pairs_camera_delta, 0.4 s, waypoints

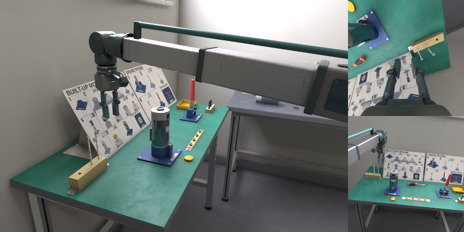R -216 -13 848, 0 94 34, -69 25 -68, 26. Base. Camera 500, 2 -94 -35

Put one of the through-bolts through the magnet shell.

position x=-26 y=+9 z=-10 rotation rx=+0.1 ry=+26.6 rz=+9.3 | base forward=+0 left=+0 turn_left=+0.0
